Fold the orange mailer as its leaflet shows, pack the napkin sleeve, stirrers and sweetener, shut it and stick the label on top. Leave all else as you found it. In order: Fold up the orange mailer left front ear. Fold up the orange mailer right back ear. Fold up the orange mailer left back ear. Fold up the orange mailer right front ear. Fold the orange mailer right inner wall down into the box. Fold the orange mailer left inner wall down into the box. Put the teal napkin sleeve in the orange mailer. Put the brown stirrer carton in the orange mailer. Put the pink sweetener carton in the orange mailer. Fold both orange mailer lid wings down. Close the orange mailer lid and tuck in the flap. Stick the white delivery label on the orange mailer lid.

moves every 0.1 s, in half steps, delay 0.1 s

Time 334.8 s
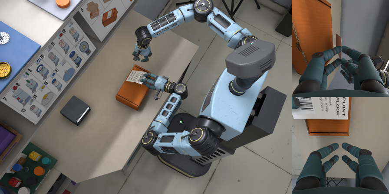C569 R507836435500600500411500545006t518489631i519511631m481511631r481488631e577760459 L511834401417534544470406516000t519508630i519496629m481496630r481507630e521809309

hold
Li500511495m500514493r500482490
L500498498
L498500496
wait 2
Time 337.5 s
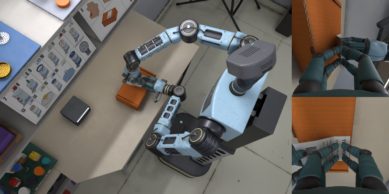C569 R493849409500600500411500545005t518489631i519510630m481511630r481488631e561770436 L510844401416534543469406515000t519508630i519496630m481496630r481507630e526813308

Rt500505498i500494498m500494498r500509497
Rt500507497i500490496m500490496r500512495 Lt500495498i500508496m500511495r500485492
Rm500492497r500509496 Lt500498500i500503499m500504499r500495498
Rt500503499i500495498r500505498 Lt500501500i500499500m500499500r500501500
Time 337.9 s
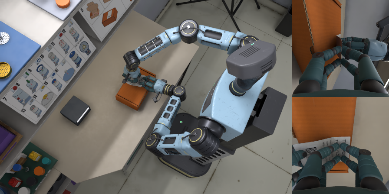C569 R493850409500600500411500545000t518492629i519506628m481507628r481494629e561771436 L510844401416534543469406515000t519508630i519496630m481495630r481507630e526813308

Ri500497499m500496499 Lt500503500i500497500m500497500r500503500
Lt500505500i500495500m500495500r500505500
Lt500508500i500489500m500488500r500508500
Lt500505501i500490501m500487501
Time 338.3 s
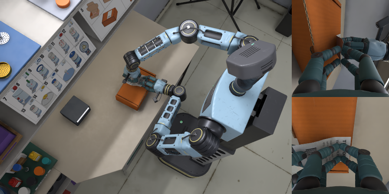C569 R493850409500600500411500545000t518492629i519505628m481507628r481495628e561771436 L510844401416534543469406515002t519511630i519493630m481493630r481510631e526813308

Li500493501m500488501
Lm500492501
Lt500501500m500495500
Lm500497500
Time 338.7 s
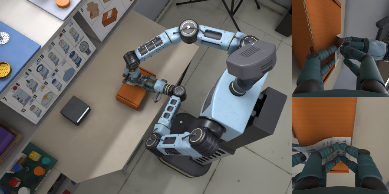C569 R493850409500600500411500545000t518492629i519505628m481507628r481495628e561771436 L510844401416534543469406515017t519516631i519483631m481480631r481516631e526813308

Lm500499500
Lm500501500
hold
Lm500502500
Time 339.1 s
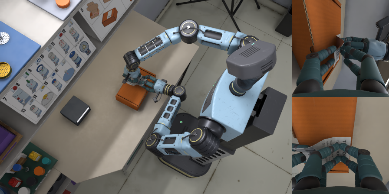C569 R493850409500600500411500545000t518492629i519505628m481507628r481495628e561771436 L510844401416534543469406515018t519517631i519483631m481478631r481517631e526813308

Lm500503500
L502502500m500503501
L510500495498500498500m500503501
L521500489496500494500
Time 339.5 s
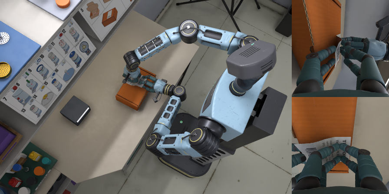C569 R493850409500600500411500545000t518492629i519505628m481507628r481495628e561771436 L510844401416534543469406515018t519517631i519483631m481481631r481517631e526813308

L535496480493500487500
L546496475491500483500e523514480
L544494479493502485500m500504498e525514480
L537494484m500506497
